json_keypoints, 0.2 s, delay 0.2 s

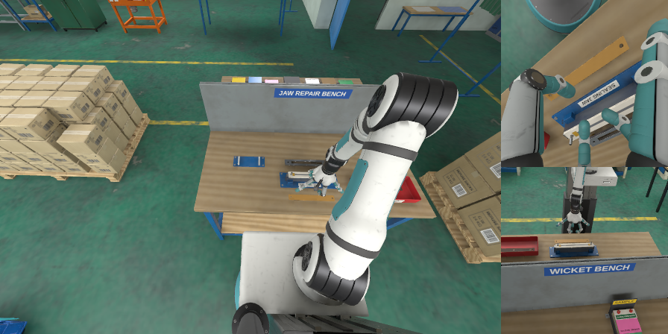R 462 -145 122, 1 0 -100, 100 -1 1, 52, tips 0 -34 135, 111 -36 131, 20 28 135, -20 27 135, -111 -36 131. Base. Camera 13 188 944, 56 1 -83, 3 -100 0
{"arm": {"points": [461.5, -145.7, 242.2, 426.2, -145.1, 122.0, 498.2, -145.7, 122.4], "thumb": [0.0, -33.8, 135.1], "index": [111.3, -36.0, 130.7], "middle": [20.2, 27.8, 134.7], "ring": [-20.0, 27.3, 134.5], "little": [-110.7, -35.7, 131.3]}, "base": [0.0, 0.0, 0.000]}

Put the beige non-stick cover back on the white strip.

{"arm": {"points": [452.8, -145.0, 236.7, 416.8, -144.5, 116.6, 489.0, -145.0, 116.7], "thumb": [0.0, -34.4, 135.1], "index": [112.9, -36.4, 128.8], "middle": [20.1, 27.7, 134.7], "ring": [-20.1, 27.8, 134.2], "little": [-113.8, -36.7, 128.2]}, "base": [0.0, -0.2, 0.000]}
